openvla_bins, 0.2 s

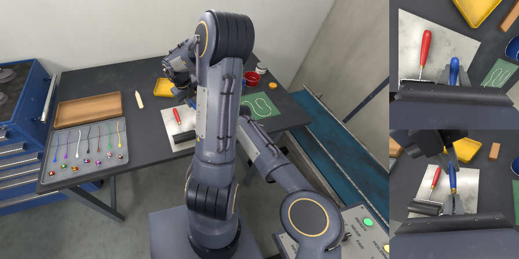R 42 -56 755, -38 -6 92, 84 -43 32, 4. L -12 -119 807, 25 49 84, 81 -58 10, 20. Camera 671, 0 -59 -81

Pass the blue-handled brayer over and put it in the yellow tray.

128 128 128 128 128 128 69 128 128 128 128 128 128 0
